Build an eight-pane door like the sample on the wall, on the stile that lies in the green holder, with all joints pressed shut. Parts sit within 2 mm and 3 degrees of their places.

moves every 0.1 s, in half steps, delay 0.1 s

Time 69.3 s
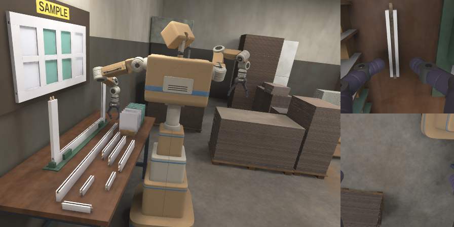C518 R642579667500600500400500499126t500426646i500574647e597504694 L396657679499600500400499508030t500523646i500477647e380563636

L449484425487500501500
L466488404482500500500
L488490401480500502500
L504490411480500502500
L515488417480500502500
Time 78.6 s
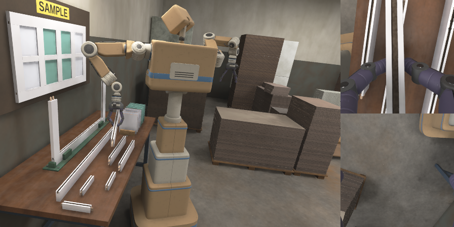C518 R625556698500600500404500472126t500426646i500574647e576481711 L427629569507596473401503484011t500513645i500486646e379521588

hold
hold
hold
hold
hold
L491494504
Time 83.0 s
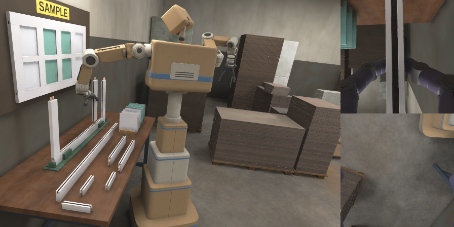C518 R623556700500600500404500470126t500426646i500574647e573481712 L363618658509550586400501510011t500513645i500486646e381532586

hold
hold
L504500498
L503502501
L503502501
L502500499t500471484i500545467
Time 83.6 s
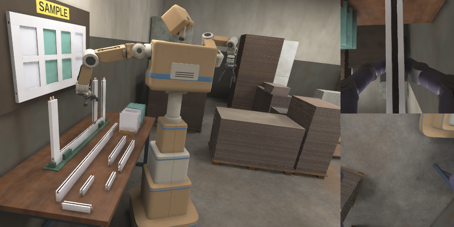C518 R623556700500600500404500470126t500426646i500574647e573481712 L363618658509550586400501510011t500513645i500486646e381532586

L504502498
L504506498
L504508498
L504510498
L503510497
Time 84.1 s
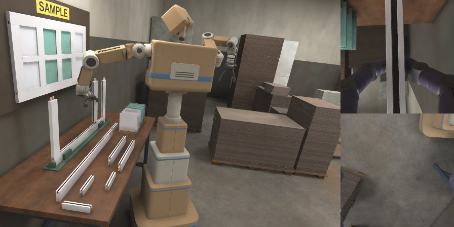C518 R624556700500600500404500470126t500426646i500574647e573481712 L364619658509550586400501510011t500513645i500486646e382534586

L503510497
hold
hold
L503502497
L505496496
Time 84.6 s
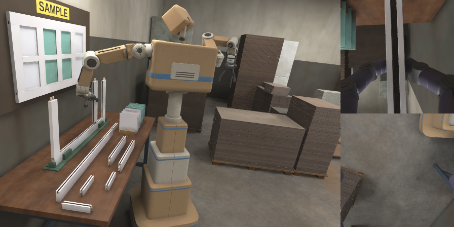C518 R624557700500600500404500470126t500426646i500574647e573481712 L363620658509549586400501510011t500513645i500486646e382535586

L503486497
L503478497
L504484498
L505496497
L504500498500502500500
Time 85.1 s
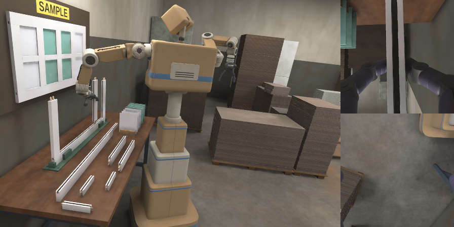C518 R623556700500600500404500470126t500426646i500574647e573481712 L364618658509550586400501510011t500513645i500486646e381531586

hold
hold
hold
L500498500
hold
L500500500500498500500
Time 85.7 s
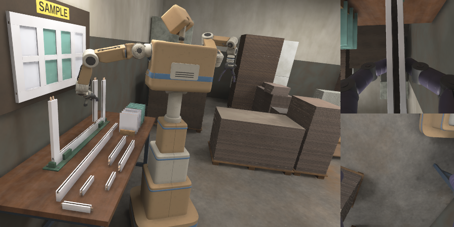C518 R623556700500600500404500470126t500426646i500574647e573481712 L363618658510551586401501511011t500513645i500486646e381532586

hold
L502502499
L504506498
L504508498
L501508497
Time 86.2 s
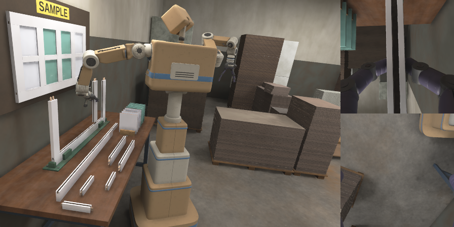C518 R623556700500600500404500470126t500426646i500574647e573481712 L363620658509551586400502510011t500513645i500486646e382534586

hold
L504500498
hold
hold
L502500499
L501504497
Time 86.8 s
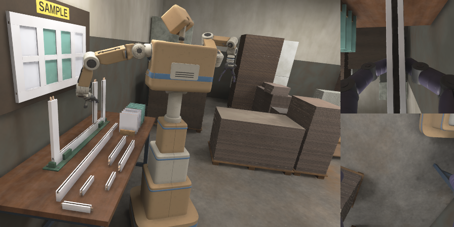C518 R623556700500600500404500470126t500426646i500574647e573481712 L363622658509551586400501510011t500514645i500486646e382536586

L503508497
L504508498
L504508498501498502500
L502506499
L503504497
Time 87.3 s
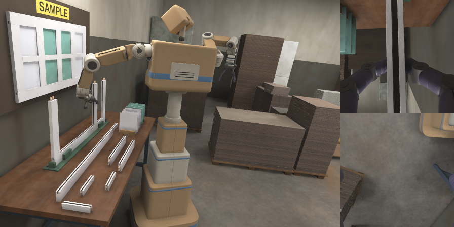C518 R623556700500600500404500470126t500426646i500574647e573481712 L363624658509550586400501509011t500514645i500486646e383539586

hold
hold
L502502499
L502496499500500500500
hold
hold
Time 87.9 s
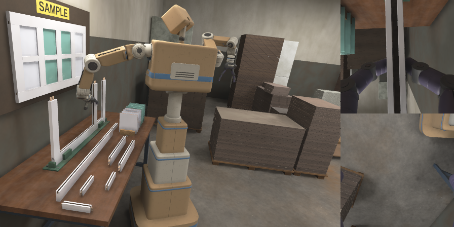C518 R623556700500600500404500470126t500426646i500574647e573481712 L363624658508550586400501509011t500514645i500486646e383539586

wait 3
L502496499
hold
hold
Lt500477489i500536478
Lt500492497i500514495
Lt500501500i500499500
Lt500503500i500497500
Lt500504500i500495500
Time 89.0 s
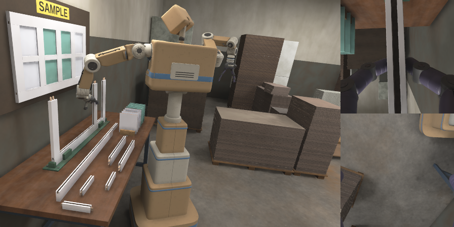C518 R623556700500600500404500470126t500426646i500574647e573481712 L363624658508550586400501509015t500516646i500484646e383539586

Lt500509500i500492500
hold
Lt500505500
hold
hold
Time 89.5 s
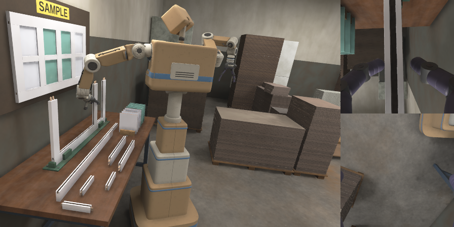C518 R623556700500600500404500470126t500426646i500574647e573481712 L363624658508550586400501509032t500525646i500476646e383539586

L503496497
L501496484
L501494469
L499484445
L501476429500500500500
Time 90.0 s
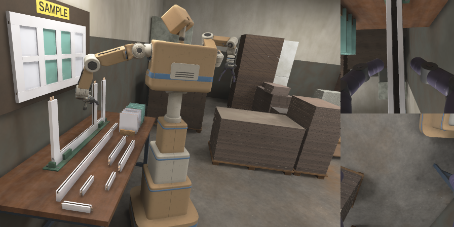C518 R623556700500600500404500470126t500426646i500574647e573481712 L363624654508550586400501509032t500525646i500476646e383539585

L514476434
L535482451
L562490467497500499500
L582500473494500501500
L591512458481500502500t500494499i500508498
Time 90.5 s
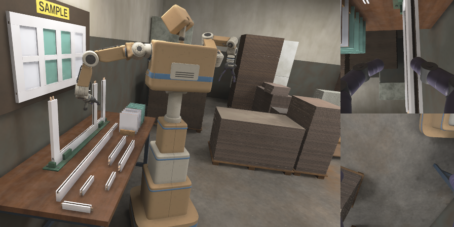C518 R623556700500600500404500470126t500426646i500574647e573481712 L371620641508552585400501508032t500525646i500476646e383532581

L589524435468502502500t500499500i500501500
L589534415455502503500t500492498i500512497
L585538408449502504500t500502501i500498501
L586540405443502504500
L583540411443500504500
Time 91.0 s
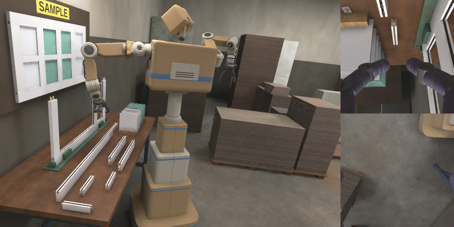C518 R623556700500600500404500470126t500426646i500574647e573481712 L393629621506578562400501508022t500520645i500482645e380522583

L573536425449500504500
L561530437457502502500
L554526444461502502500
L555530442460500503500
L568536432451498503500
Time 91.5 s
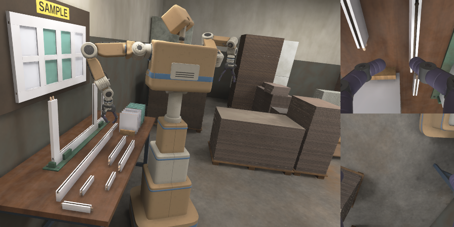C518 R624556700500600500404500470126t500426646i500574647e573481712 L410639603503596526400501508028t500523646i500478646e380522583

L577542423440498503500
L573536429441500505500
L560530439445502505500
L546524452452500505500e530600526
L531518466460500505500
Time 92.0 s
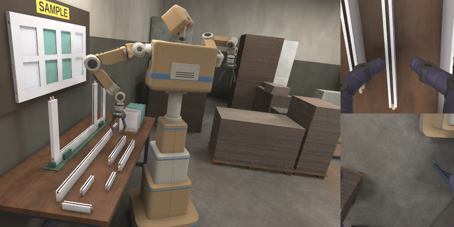C518 R624556700500600500404500470126t500426646i500574647e573481712 L427648584500598480400501508029t500523646i500478646e385538581

L515510480474500505500
hold
hold
hold
hold
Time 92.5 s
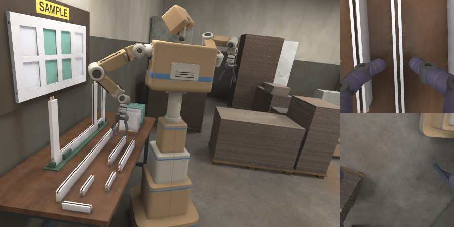C518 R624556700500600500404500470126t500426646i500574647e573481712 L430650580497594466400500508029t500523646i500478646e389551586

hold
hold
L502500499
hold
L500500500
hold
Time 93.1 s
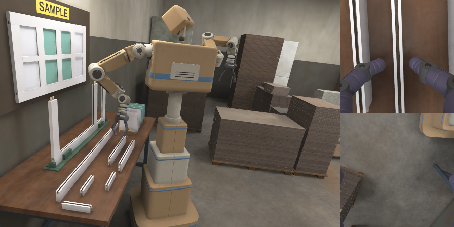C518 R624556700500600500404500470126t500426646i500574647e573481712 L430650581497594466400500508029t500523646i500478646e389552586

hold
L501514497
L501532497
L503558497
L501576497502500499500
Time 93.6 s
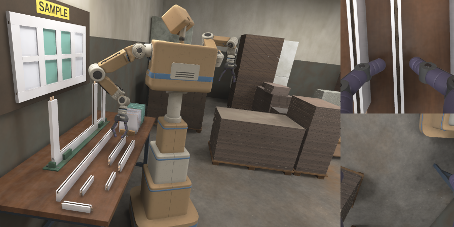C518 R624556700500600500404500470126t500426646i500574647e573481712 L430654581497594465400500508029t500523646i500478646e391553586

L501580497
L499574498
L500556500
L502534499
L502516499
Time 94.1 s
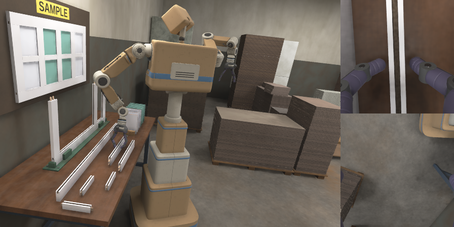C518 R624556700500600500404500470126t500426646i500574647e573481712 L430673580498594466400500508029t500523646i500478646e398563587

hold
hold
Lt500494500i500504500
hold
Lt500494500i500505500
